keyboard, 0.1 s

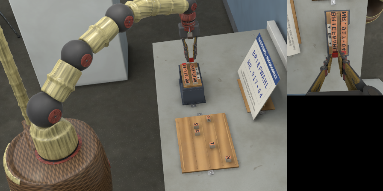R 71 1236 1722, 0 100 0, -100 0 -4, 21. Camera 1385, -8 64 76, 99 13 0

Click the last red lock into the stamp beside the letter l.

> a1 f4 s1 x8
